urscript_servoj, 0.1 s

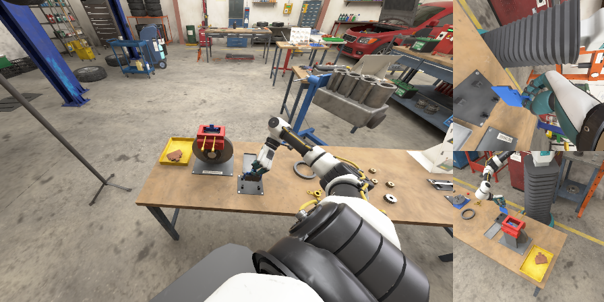R joints 7 60 86 107 -105 -148, 349 -422 165, 38 43 -82, -77 63 -3, 0, tips 15 39 124, 24 54 125, 7 54 125, -10 41 57, -22 41 52. Torso joints 403. Base. Head -35 44. Camera 62 -54 748, 58 -41 -71, -58 -81 0
servoj([0.1258, 1.0545, 1.4940, 1.8709, -1.8336, -2.5908])
rq_move(254)
set_thumb([0.015, 0.039, 0.124])
set_index([0.024, 0.054, 0.125])
set_middle([0.007, 0.054, 0.125])
set_ring([-0.010, 0.041, 0.057])
set_little([-0.022, 0.041, 0.052])
set_torso([0.403])
set_base([0.000, 0.000, 0.0000])
set_head([-0.6182, 0.7740])

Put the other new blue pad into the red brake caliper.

servoj([0.0999, 1.1402, 1.5680, 1.9571, -1.7224, -2.4746])
rq_move(255)
set_thumb([0.017, 0.052, 0.120])
set_index([0.022, 0.046, 0.123])
set_middle([0.006, 0.047, 0.121])
set_ring([-0.010, 0.042, 0.056])
set_little([-0.021, 0.042, 0.051])
set_base([0.000, 0.000, 0.0002])
